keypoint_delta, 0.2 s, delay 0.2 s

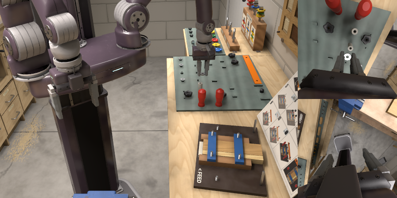R -218 468 700, 0 100 0, -85 0 -53, 94. L 215 666 1241, 0 100 1, -100 0 1, 22. Base. Camera 1630, -2 54 84, 100 4 0

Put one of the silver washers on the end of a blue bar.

R500500500 L518481403510500500490500501 B500500500
